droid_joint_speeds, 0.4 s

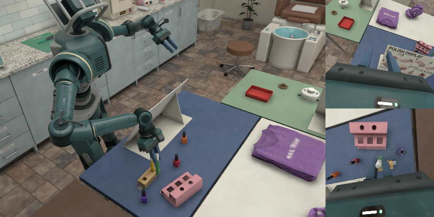R joints 34 76 -44 112 -120 78 65, 431 -418 977, 26 -15 -95, -52 -85 -1, 15. L joints 51 66 -33 132 -116 69 32, 474 216 1195, 72 -34 -61, -43 -90 -1, 40. Torso joints 495. Base. Camera 535 -1245 1841, -7 81 -59, 100 8 -2

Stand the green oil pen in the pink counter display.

[0.66, -0.72, -0.11, -1.10, -0.15, 0.24, -0.62, 1.00, 0.00, 0.00, 0.00, 0.00, 0.00, 0.00, 0.00, 0.64, 0.000, 0.000, 0.000, 0.000]
